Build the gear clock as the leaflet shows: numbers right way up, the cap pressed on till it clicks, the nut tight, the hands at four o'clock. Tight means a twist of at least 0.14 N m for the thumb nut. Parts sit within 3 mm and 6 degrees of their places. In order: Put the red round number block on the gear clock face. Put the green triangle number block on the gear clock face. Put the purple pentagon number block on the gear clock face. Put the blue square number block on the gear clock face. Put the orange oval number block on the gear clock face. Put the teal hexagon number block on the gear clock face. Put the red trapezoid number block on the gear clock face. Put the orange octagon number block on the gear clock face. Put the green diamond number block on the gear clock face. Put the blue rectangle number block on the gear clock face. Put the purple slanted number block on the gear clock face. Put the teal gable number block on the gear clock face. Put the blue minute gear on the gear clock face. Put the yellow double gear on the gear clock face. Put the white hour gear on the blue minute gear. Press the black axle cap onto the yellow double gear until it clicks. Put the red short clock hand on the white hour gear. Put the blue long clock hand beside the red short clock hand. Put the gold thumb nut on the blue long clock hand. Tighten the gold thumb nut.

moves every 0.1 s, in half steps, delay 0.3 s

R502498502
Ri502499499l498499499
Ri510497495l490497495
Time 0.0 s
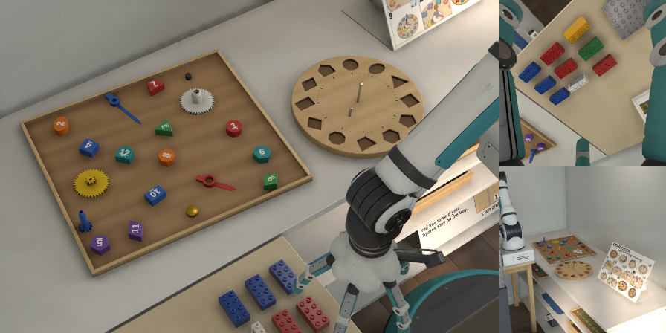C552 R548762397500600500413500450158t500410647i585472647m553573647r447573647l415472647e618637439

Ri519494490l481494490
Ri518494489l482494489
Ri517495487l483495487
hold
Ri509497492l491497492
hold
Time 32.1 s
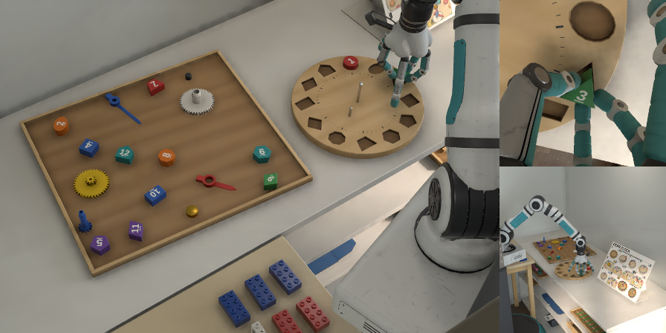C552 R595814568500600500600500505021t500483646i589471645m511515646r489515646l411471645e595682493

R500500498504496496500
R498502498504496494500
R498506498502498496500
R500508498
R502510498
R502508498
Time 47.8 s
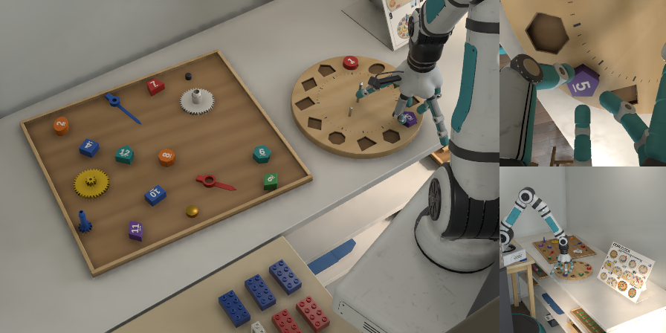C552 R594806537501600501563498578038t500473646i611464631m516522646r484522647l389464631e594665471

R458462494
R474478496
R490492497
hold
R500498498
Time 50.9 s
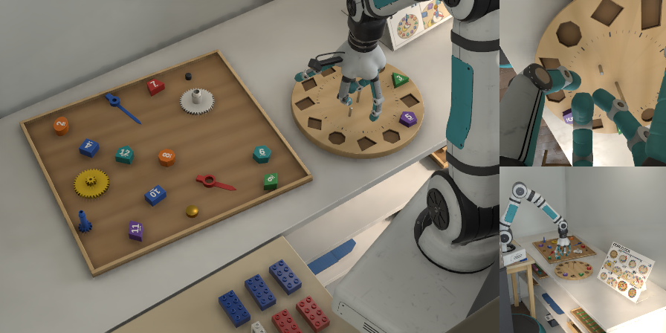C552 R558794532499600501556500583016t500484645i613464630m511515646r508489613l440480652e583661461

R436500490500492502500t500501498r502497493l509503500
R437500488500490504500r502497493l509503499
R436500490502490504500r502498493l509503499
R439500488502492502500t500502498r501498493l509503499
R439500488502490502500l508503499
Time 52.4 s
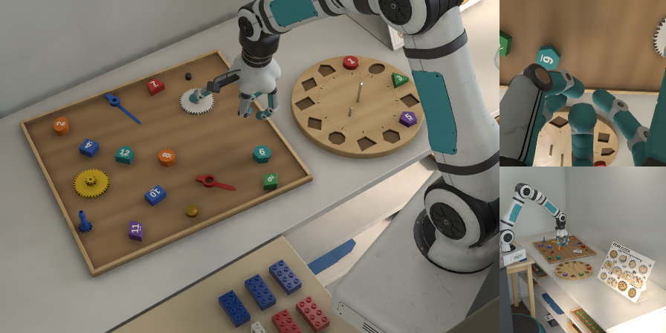C552 R502795523492600504531498595018t500489639i613464630m511515646r512483593l479493646e562668463

R436500490502490504500l507502496
R436500490502490502500l507502496
R438500490502490502500l507502496
R438498490502490504500l507502495
R438498490502490502500l507502495
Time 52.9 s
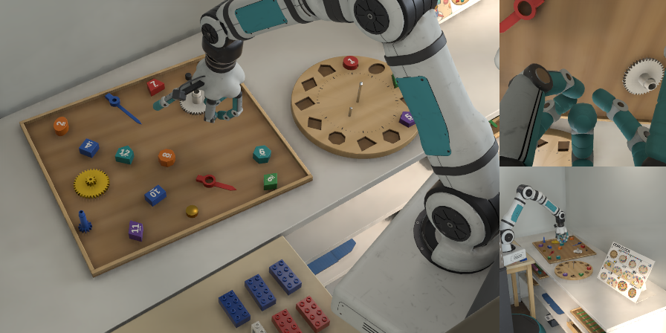C552 R484796520490599505522497598018t500489639i613464630m511515646r512483593l489496641e554672463

R438498490502490502500l507502495
R437500488502490504500
R436500490502492504500t500499501l507501495
R438498490502492502500
R438498490504490502500t500498502l507501495
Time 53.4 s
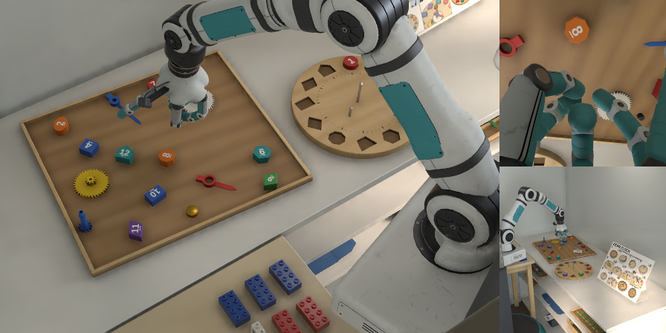C552 R468796517488599506513496599017t500490638i613464630m511515646r512483593l491498639e545678463

R436500490504490502500t500498503
R438502490502492502500t500498503l507501495
R438502490502492502500l507501495
R438502490502492502500t500501498l507501495
R438504490502492502500t500501499l506501495
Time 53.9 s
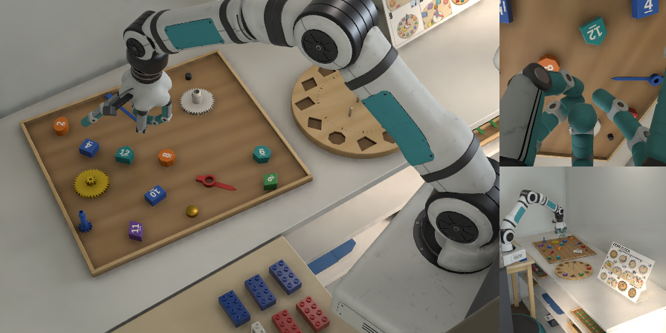C552 R449796515487599507505494600019t500487642i613464630m511515646r512483593l496500635e536687463

R444508491502494502500t500501499l506502494
R448510491502494502500l506502494
R456514493l506502494
R466516496502496502500t500499501l505501494
R476518497502496502500t500498502l505501494
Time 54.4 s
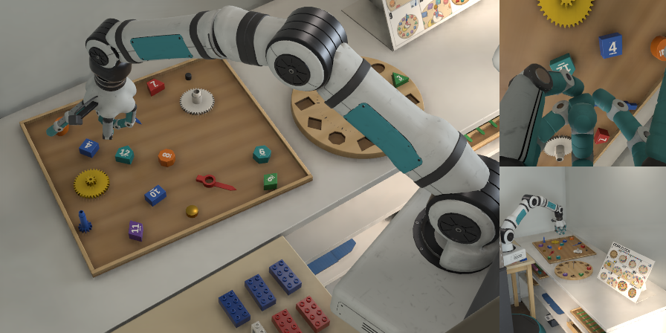C552 R433799512486599508499492600018t500488641i613464630m511515646r512483593l505502627e526698463

R486518497t500498502l505501494
R496514500500498502500t500498502l505502494
Rl504502493
Rl504502493
Rl504501493
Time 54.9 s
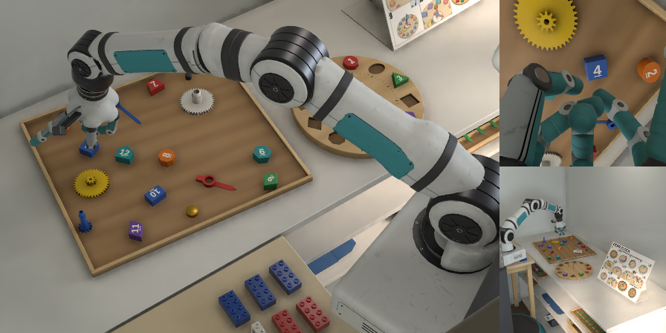C552 R426804511485598508496491600020t500486643i613464630m511515646r512483592l512504620e522706464

Rl504501493
Rl504501493
hold
R504498500l504502493
hold
R504496500
Rl504501493
hold
R500500502498500502500
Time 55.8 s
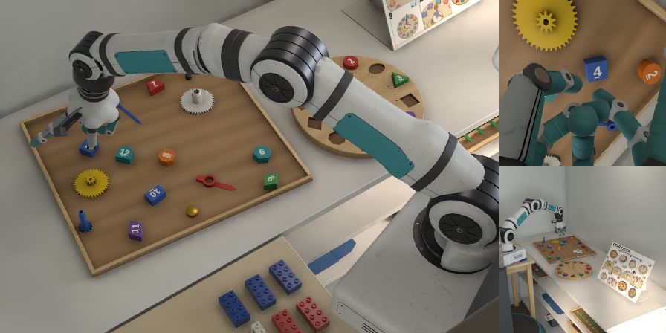C552 R426804511484598508496491600021t500485643i613464630m511515646r513482589l514505615e522706464

R481510513481498511500
R462524526469498518500
R460544528475498515500
R467558520485498509500
R483556509
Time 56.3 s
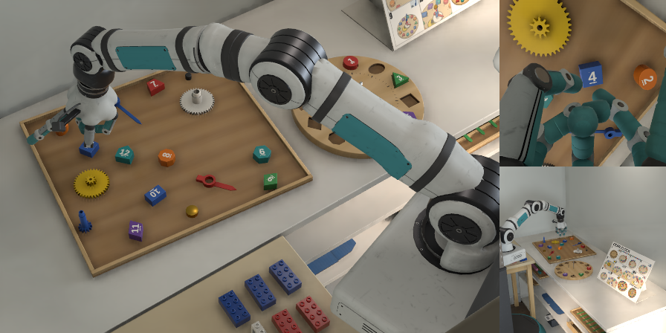C552 R421808514476597494495505600021t500485643i613464630m511515646r513482589l515504614e521714469

R498544504
R502522500
R506506500
R514498503502500498500
R522496507502500494500
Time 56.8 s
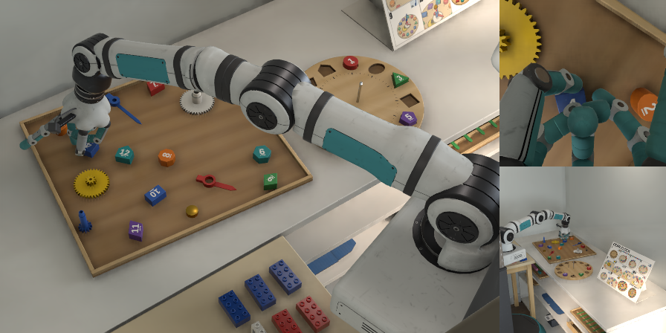C552 R417819516474596490494509599021t500485643i613464630m511515646r513482589l515504614e518733472

R529496510504500492500
R535496512505500490500
R537494512505500488500
R539498512505500488500
R537496512505500488500
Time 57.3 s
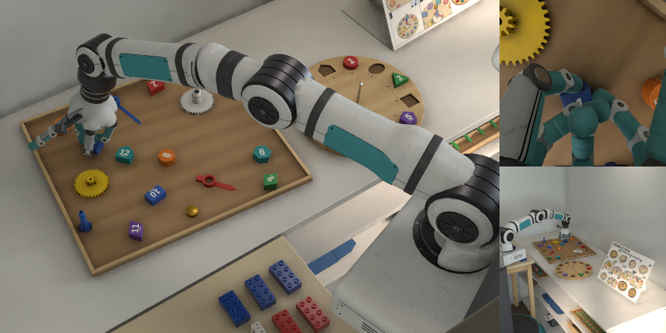C552 R424819519481598493495506600021t500485643i613464630m511515646r513482589l515504614e519728473

R535496510505500488500
R531496510505500490500
R525496510504500492500
hold
R502494500
